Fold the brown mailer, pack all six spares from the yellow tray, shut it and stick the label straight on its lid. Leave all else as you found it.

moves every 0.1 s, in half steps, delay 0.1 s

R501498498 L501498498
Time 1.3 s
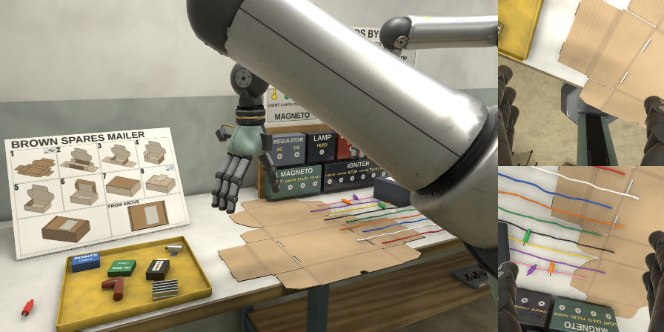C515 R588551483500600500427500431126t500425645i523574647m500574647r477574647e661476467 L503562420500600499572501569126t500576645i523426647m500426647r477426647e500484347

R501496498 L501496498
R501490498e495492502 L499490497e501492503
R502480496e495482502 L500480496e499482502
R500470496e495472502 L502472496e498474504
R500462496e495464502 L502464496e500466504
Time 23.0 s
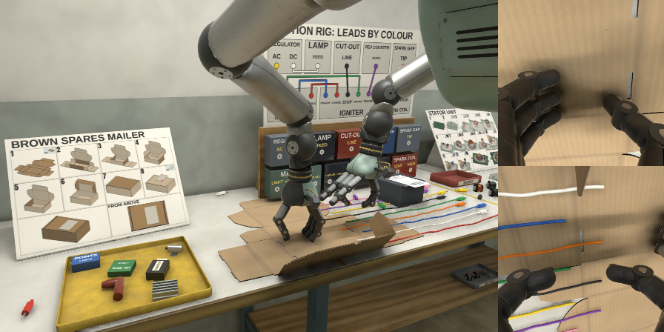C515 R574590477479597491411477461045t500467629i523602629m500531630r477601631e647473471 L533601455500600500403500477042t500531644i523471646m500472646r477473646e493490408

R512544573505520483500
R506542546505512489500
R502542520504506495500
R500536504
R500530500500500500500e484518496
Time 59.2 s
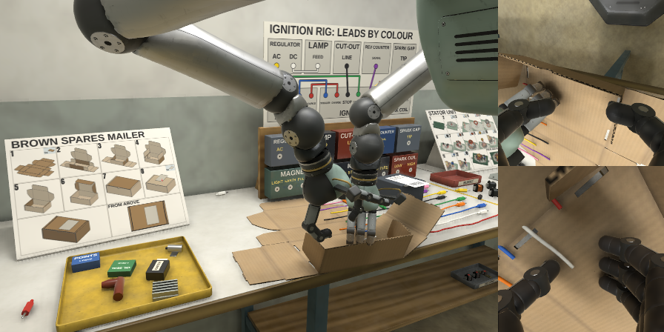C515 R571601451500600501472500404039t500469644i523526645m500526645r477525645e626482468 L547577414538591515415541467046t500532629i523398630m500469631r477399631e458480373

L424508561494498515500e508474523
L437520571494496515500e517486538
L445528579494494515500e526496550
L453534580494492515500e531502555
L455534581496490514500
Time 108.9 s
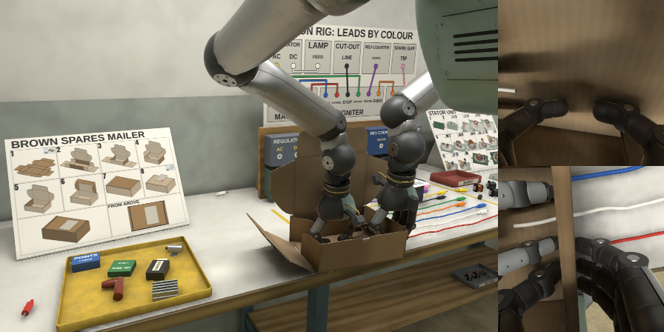C515 R589598449501599517594493533007t500476641i523501646m500500646r477500646e640485469 L555605449505599516405510470021t500520629i523397629m500481630r477397629e495494409

hold
hold
R500510500500498496500
R500512500501498494500
R502516501502500494500
R502518501502500494500t500515497i500486493m500488494r500489494
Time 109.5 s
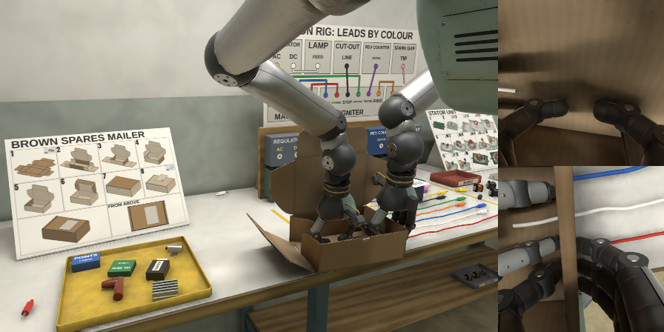C515 R589598449503599517594492533007t500476641i523502646m500500646r477500646e638485469 L555605449505599516405510470022t500520629i523397629m500481630r477397629e495494409

R502518501501500494500
R502520501501500494500
R502520501501500494500 Li500496496
R503520499501500494500 Lt500506503
hold
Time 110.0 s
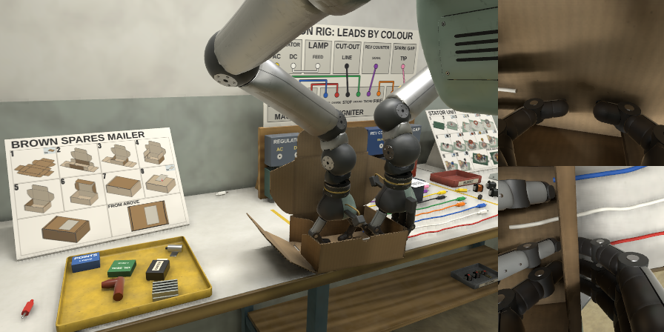C515 R589599449506598518594488533007t500475642i523501646m500500645r477499645e635486469 L555605449505599516405510470022t500520629i523397629m500481630r477397629e495494409

R503518499502500496500
Lt500506504
hold
R503514499t500512496i500490495m500491495r500493496
R503506499t500504499i500496499m500497499r500497499 Li500497497
R502498496500500500500t500499500i500501500m500501500r500501500
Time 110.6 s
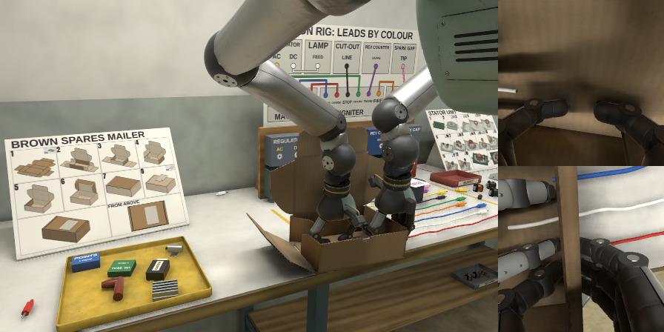C515 R589599449508598519593487533007t500475642i523501646m500500645r477499645e634486469 L556605449505599516405510470022t500521629i523397629m500481630r477397629e495494409

R502496496
hold
R501496498t500500499i500500499m500500499r500500499
R501494498t500498500i500502499m500502499r500502499
R501486498t500493501i500509499m500510500r500510500 L499506497i500497497
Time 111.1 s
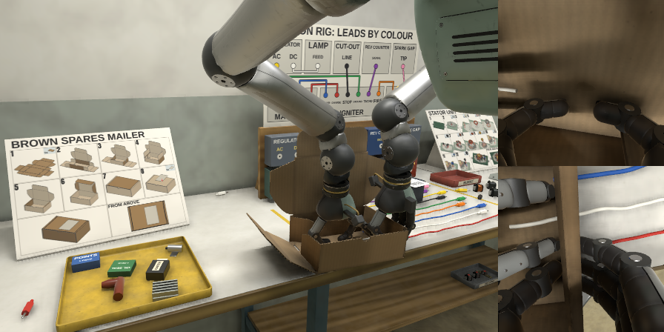C515 R589598448507598519594487533012t500472642i523503646m500502646r477501645e634486469 L555605449506599516405511470022t500520629i523398629m500481630r477397629e495494409

R501480498t500486502i500517500m500518500r500519501
R498470499496502505500t500484503i500520501m500520501r500523502 L501508498
R494460498492504509500t500488502i500519501m500518501r500522502 Li500497498
R493446497487508514500t500495501i500514501m500514501
R491436496485512515500i500508500r500508500
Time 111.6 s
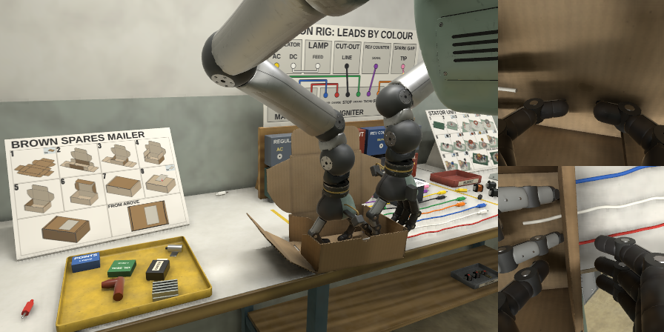C515 R588590448503599515595492532048t500457645i523525647m500524646r477525647e638481470 L555605449506599516405511470022t500521629i523398629m500481630r477397629e495494409

R495436496485520509500t500501500m500505500e541456507 Li500496497
R500448496486530503500t500502500
R503468497489544500500t500503500 Li500496496
R506486501494556499500t500504500 Li500495495
R508494501498562499500
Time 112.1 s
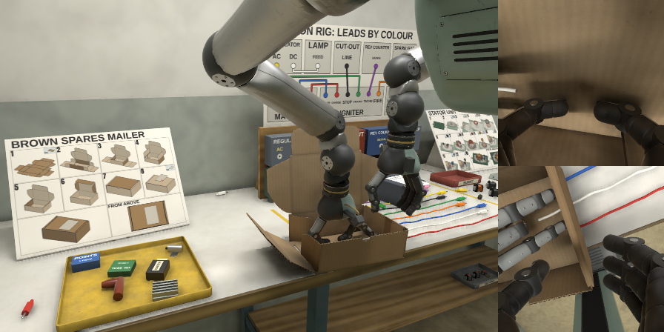C515 R588577447499600503600501503054t500459645i523530647m500530647r477530646e648473471 L555605449506599516405510470022t500521629i523398630m500481630r477397629e495494409

R508496501498564499500t500504500 Li500493493
R507498499500564500500
R506498501500564500500t500504500 Li500495495
R508498501498564499500 Li500495495
R508498501497564501500t500504500e504488500
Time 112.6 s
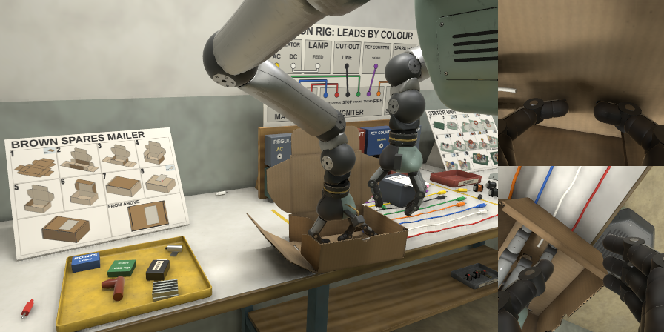C515 R590576448501600502584500445049t500463645i523530647m500530647r477530646e651475471 L555605449506599516405510470022t500521629i523397629m500481630r477397629e495494409

R508498501499564502500t500504500e504478502
R506496502500566500500e508490501
R506496501498566499500
R506498501500564500500
R506500501500562500500t500501500 Lt500505503
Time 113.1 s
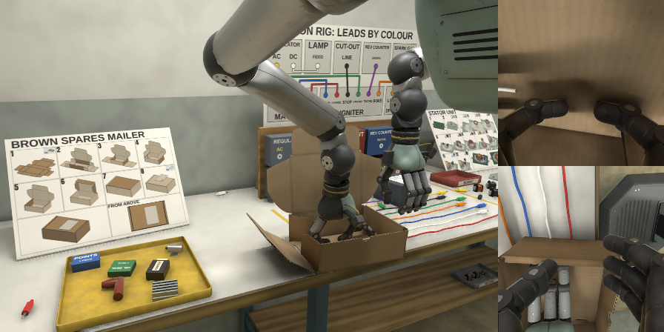C515 R592576448500600500537500407046t500467645i523530647m500530647r477530646e654474471 L555605449506599516405510470022t500521629i523397629m500481630r477397629e495493409

R504500502500564500500
R501502503500564500500e504504500
R501502503500564500500
R502502501500564500500e493486501 L502506496t500505504
R502502501500566500500 Li500496496
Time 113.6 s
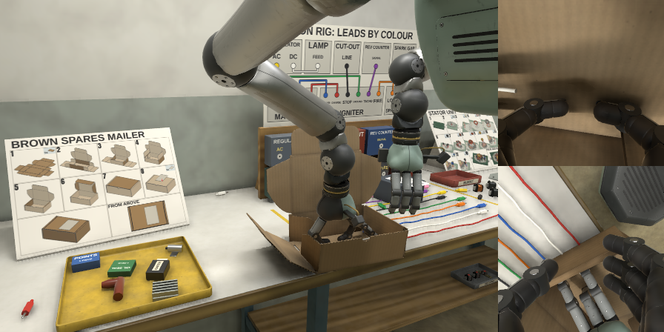C515 R593576449500600500477500403045t500467645i523530647m500530647r477530646e656476470 L555605449506599516405510470022t500521628i523397629m500481630r477397629e495494409

R501502503500564500500
R502502501500564500500
R502502501501566498500e500506500 L501508498
R502502501501564498500
R502502501500562500500
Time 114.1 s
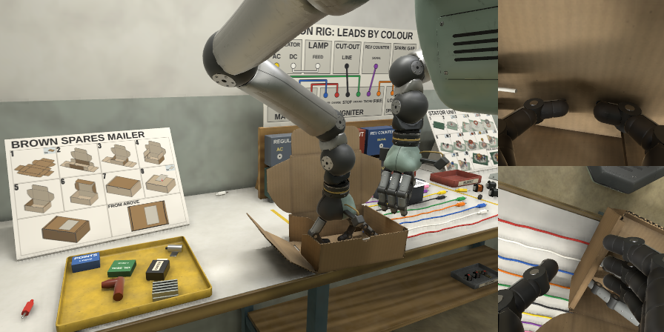C515 R593577450500600500425500434045t500467645i523530647m500530647r477530646e656476470 L555605449506599516405510470022t500521628i523397629m500481630r477397629e495494409

R502502501500558500500 L502506496
R502504501502546501500
R500504500502530501500 L501508498
R501502498500514500500
hold
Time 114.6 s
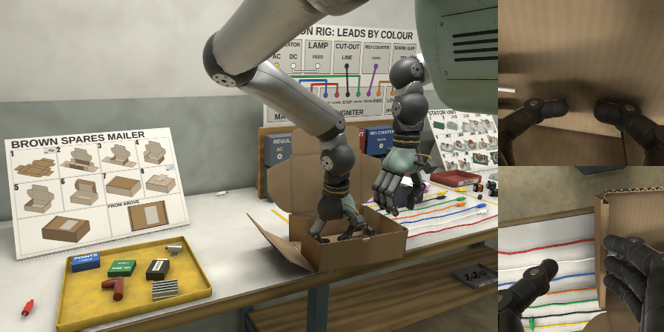C515 R593578451500600500405500469045t500467645i523530647m500530647r477530646e658478470 L555605449506599516405510470022t500521629i523397629m500481630r477397629e495494409

L502506496
hold
hold
L501508498
R501502498
R503506499 L502506496
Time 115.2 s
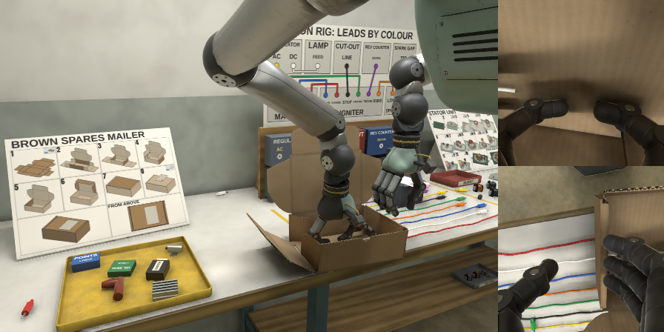C515 R593578450500600500405500470045t500467645i523530647m500530647r477530646e658478470 L555605449506599516405510470022t500521629i523397629m500481630r477397629e495494409

R503508499
R501510498
R501512498 L501508498
R501514498
R500514500
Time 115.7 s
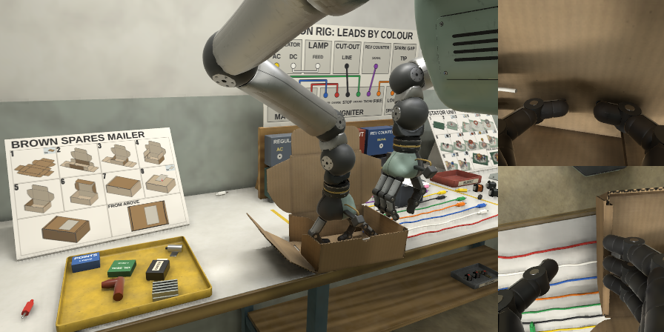C515 R594581450500600500405500470045t500467645i523530647m500530647r477530646e658480469 L555605449506599516405510470022t500521629i523397629m500481630r477397629e495494409

R500514500 L502506496
R500518500
R501522498i500502501m500503501r500503501 L501508498t500504503
R503524499i500504502m500504502r500504502
R503524499i500506502m500506502r500506503e482506501
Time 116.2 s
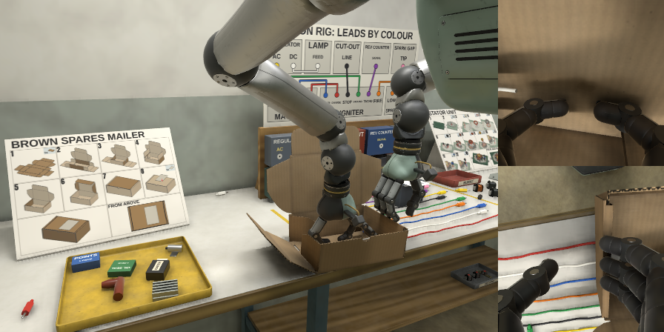C515 R594583451498600500405498469041t500467645i523526645m500526645r477526645e659481469 L555605449505599516405510470022t500521629i523397629m500481630r477397629e495494409

R503526499m500507503r500507503e480506502
R501528498i500508503m500508503r500508503e480514500
Ri500509503m500509504r500509504
Ri500510504m500510504r500510504
Ri500511504m500511504r500512504
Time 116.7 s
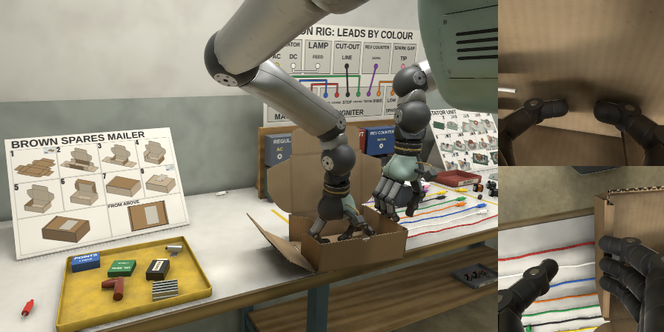C515 R594583451497600500405497469041t500467645i523526645m500526645r477526645e660481469 L555605449505599516405510470022t500521629i523397629m500481630r477397629e495494409

Ri500512504m500512504 Li500497497
Ri500513503m500513503r500513503 L501510498
Ri500513503m500513503r500514503 L501508498
R499532497i500514503m500514503r500514503
Ri500514503m500514503r500515503 Lt500503503
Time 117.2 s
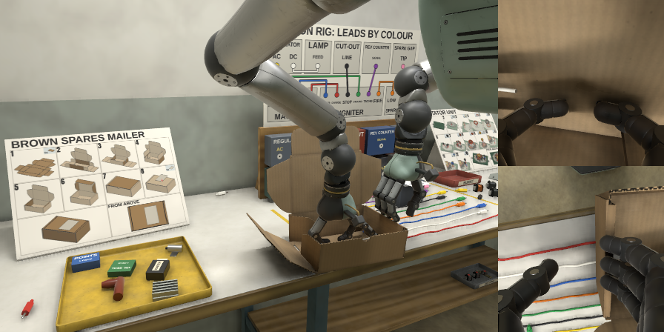C515 R594583451497600500405497469042t500467645i523527646m500527646r477527646e660480469 L555605449505599516405510470022t500521629i523397629m500481630r477397629e495494409

R499534497i500515503m500515503
Ri500515503m500515503r500516503
Ri500516503m500516503r500517503
Ri500516503m500516503
Ri500517503m500516503r500517503
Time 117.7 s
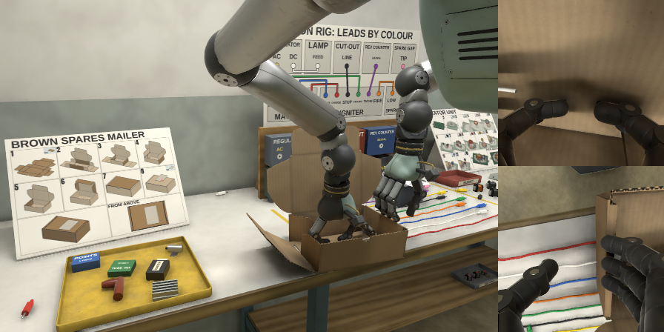C515 R594583451496600500405496469043t500467645i523528646m500528646r477528646e661480469 L555605449505599516405510470022t500521629i523397629m500481630r477397629e495494409

Rm500517503r500518503
R495534496i500517503
R495536496i500517503m500517503r500518503
hold
R495538496i500518503m500518503r500519503 Lt500502503
hold
Ri500518503 L501510498
Ri500518503m500518504r500519504
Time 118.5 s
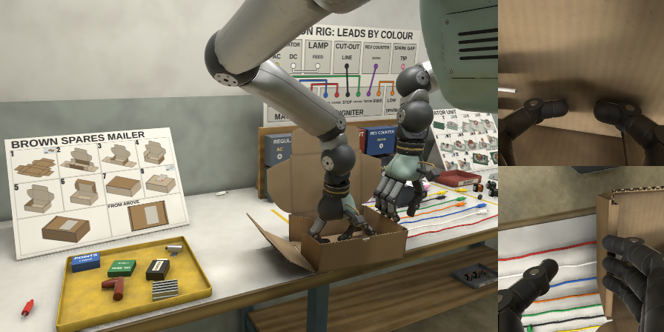C515 R595583451496600500405496469044t500467645i523529646m500529646r477529646e661481469 L555605449505599516405510470022t500521629i523397629m500481630r477397629e495494409

R493538495
Ri500519503m500519503r500520503 L501508498
R493532495
R492520494 Li500498498
R492508494m500518503 L501510498
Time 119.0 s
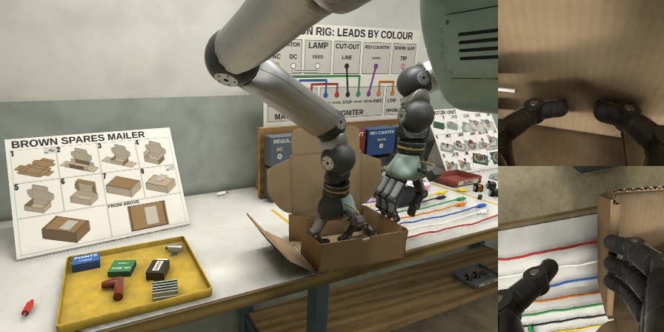C515 R595583451496600500405496469046t500467645i523531647m500531647r477531647e662480469 L555605449505599516405510470022t500521629i523397629m500481630r477397629e495494409

R488498493r500518502
R486492492i500515501m500515502 L502508496i500498499
R482490492i500513500m500513501r500514501 L503506497t500502503i500499499
R485494494i500509500m500510500r500511500 Li500498498
R495498496i500492498m500493498r500492498 Li500499499
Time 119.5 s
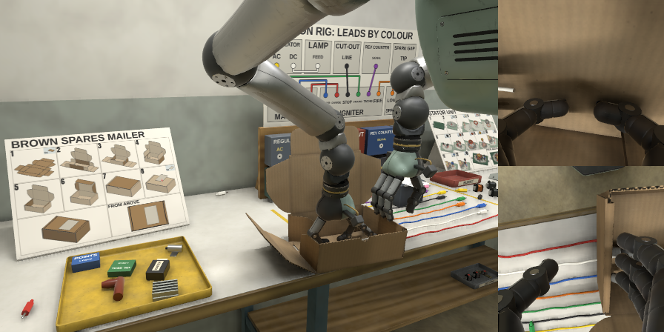C515 R593581451499600500405499469060t500467645i523546649m500545650r477546650e658479469 L555605449505599516405510470022t500521629i523398630m500481630r477397629e495494408

R501500498i500486498m500486497r500485497 Li500500501
R501508498i500486498m500486498r500486498
R501514498r500491499 Li500498498
R501514498m500496499 Li500495495r500501501
R501512498i500498500 L502510496
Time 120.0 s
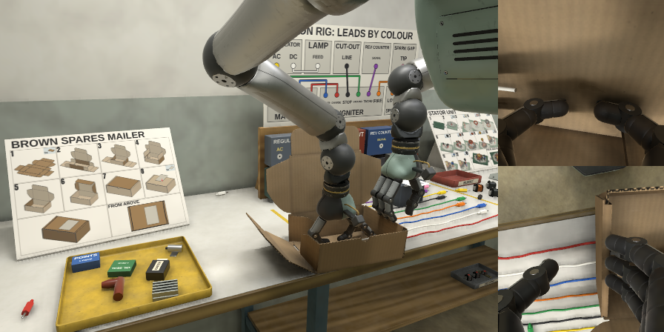C515 R593582450500600500405500469047t500467645i523532647m500532647r477532647e657480469 L555605449505599516405510470022t500521629i523400631m500481630r477398629e495494409

R501516498 Li500495495r500500501
R503518499i500499500m500499500r500499500 Li500497497r500499500
R504520500 Lt500502502i500498498
R506522501i500500501 Li500498498
R507524499 L503508497
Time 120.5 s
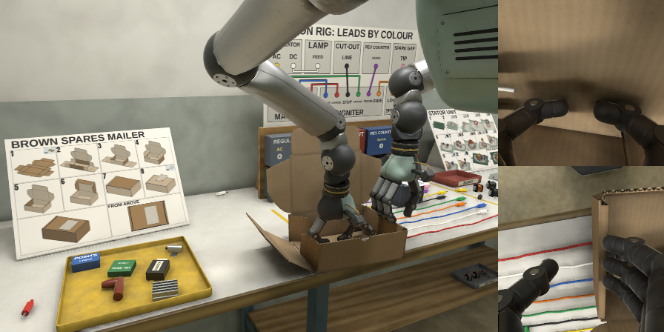C515 R592583450498600500405498469044t500467645i523529645m500529645r477529646e657481469 L555605449505599516405510470022t500521629i523397628m500481630r477398629e495494409

Rm500502502r500501501
Ri500502503
Ri500503503m500504503 L503510497t500501502
Ri500504503
Ri500504503m500505503 L503508497
R511524500i500505504m500505504 Li500500501
Rm500506504
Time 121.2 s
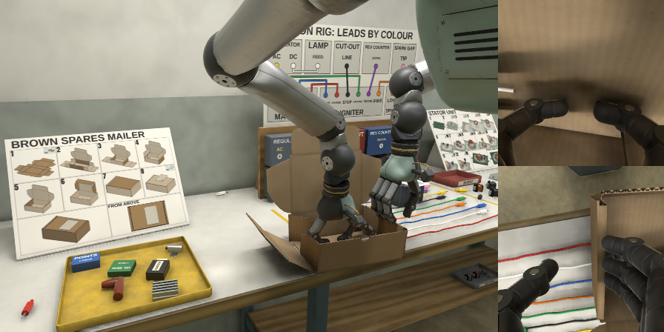C515 R592583450497600499405497469043t500467645i523528645m500528645r477531647e658481469 L555605449505599516405510470022t500521628i523396628m500481630r477397629e495494409

R513526501i500505504 Li500499499
R513530501i500506503m500506503
Rm500506503
R511534500m500506503
R511536500m500506503 L503510497i500498498
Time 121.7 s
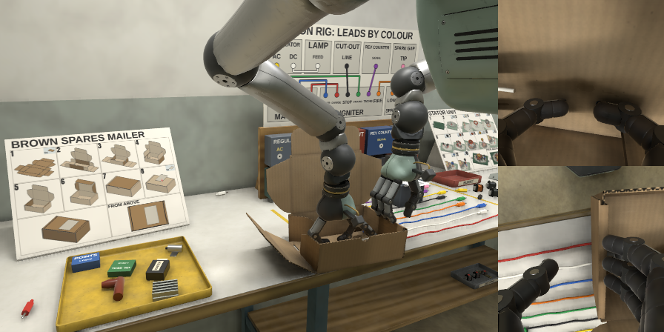C515 R592583450497600498405496469044t500467645i523530646m500529646r477531647e659481469 L555605449505599516405510470022t500521628i523397628m500481630r477397629e495494409

Ri500506503m500507503r500499499
R513536501r500498499
Lt500502503i500499499
Ri500507504m500508504
hold
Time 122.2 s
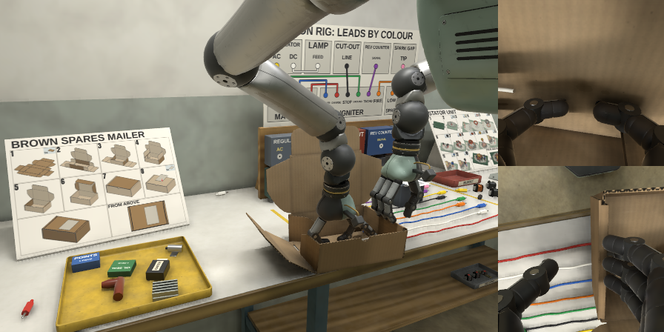C515 R592583450496600498405495469044t500467645i523530646m500530646r477531646e660481469 L555605449505599516405510470022t500520628i523396628m500481630r477397629e495494409

Li500500501
Ri500507503 Li500501501
R513538501m500509503 Li500502502
R513540501i500508503r500498500 Li500504503
R513542501 Li500501501
Rm500501500 Lt500502504i500499500
Rm500494498 L501508498
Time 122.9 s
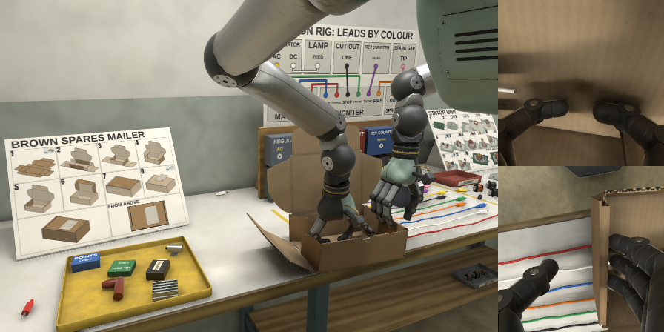C515 R593587450497600498405497469053t500467645i523537648m500538649r477535647e660483469 L555605449505599516405510470020t500519627i523399630m500481630r477397629e495494409

R505506498i500496500m500493498r500492500
Ri500493498m500494498 L500506496t500505505
Rm500494498r500492500 Li500499499
Ri500495498m500494498r500492499 Lt500506504
Ri500496498m500494498r500492499
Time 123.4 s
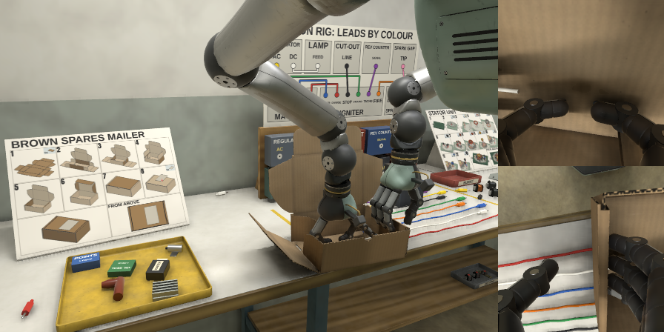C515 R593588451499600500405499469048t500467645i523534648m500533647r477533647e657484469 L556605449506599516405510470019t500518628i523399631m500481630r477397629e496494409

Ri500495498 L495510496t500507504
Rm500494499r500492499
Ri500496499 Lt500508505
Ri500496499r500493498 Lt500509505
Rt500501500i500498500m500497500r500494499 Lt500510505
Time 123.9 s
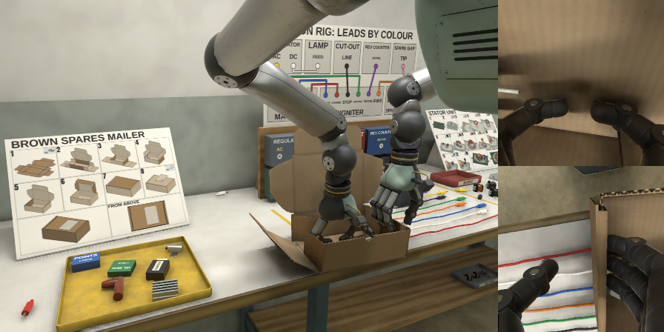C515 R593588451499600500405499470046t500467645i523531646m500531646r477531647e657484469 L556605449506599516405510470019t500518628i523399631m500481630r477397629e496494409

R505500498t500504500i500500501m500500501r500498499
R502500496t500505500m500501500r500499500 Lt500511505
R496502494t500505500r500499500 L493510497
R493502495t500505500i500499500r500499500
R489502495t500505500
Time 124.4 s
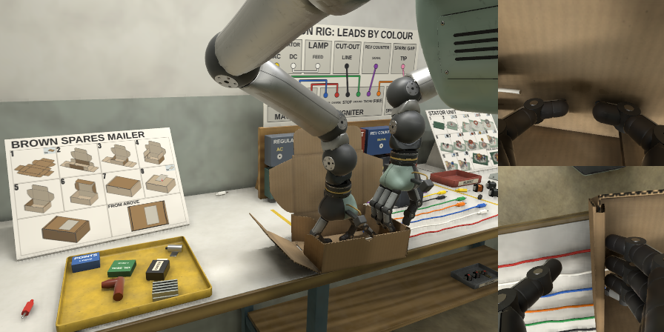C515 R593589450500600500405500469042t500472645i523532647m500532646r477531647e656485469 L556605449506599516405510470021t500520628i523399631m500481630r477397629e496494409

R487502495t500505500
R487502495t500505500 Lt500509506
R487502495t500505500
R489502495t500505500 Li500497497
R491502496t500505500 L493510495
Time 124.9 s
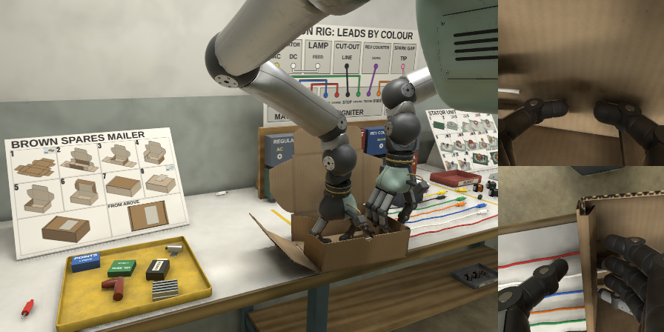C515 R590589449500600500405500470036t500478645i523532647m500532646r477531647e653486469 L556605449506599516405510470022t500521628i523399631m500481630r477398629e496494409

R493500497t500505500
Rt500505500 Li500496496
Rt500505500 L493508495
Rt500505500 Li500496495
Rt500505500 L493510495i500495495
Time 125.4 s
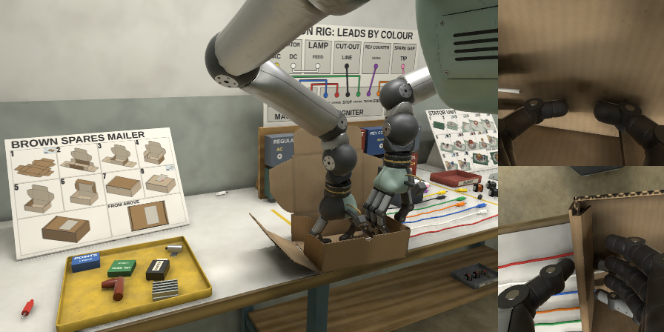C515 R589590449500600500405500470029t500485645i523532647m500532646r477531647e651486469 L556605449505599516405510470022t500521629i523400631m500481630r477398629e496494409

Rt500505500
Rt500501499i500498499 Li500495494
Rt500507496i500494498m500496499r500495499 Lt500508505i500494494
Rt500516492i500490498m500491499r500490498 L493508495i500494493
Rt500524486i500486497m500486497r500485496 Li500494493
Rt500522487 L499498497500500500500i500494492
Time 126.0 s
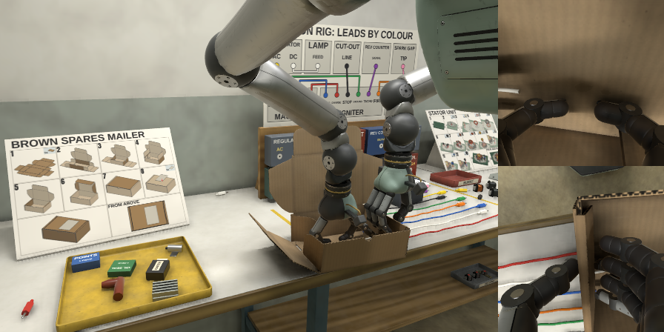C515 R589590449500600500405500470017t500492643i523525645m500527646r477525646e651486469 L556605449505599516405510470023t500522629i523399631m500481630r477398629e496494409

Rt500520489i500490498m500490498r500490498 L501498498501500498500t500506505i500493492
Ri500490498m500493499r500491498 L501500498i500495495
L499500497t500501502i500498498
Rt500517490i500489497m500492498r500490497 L501498498t500500501i500499499
Rt500518490 L497498497t500499500
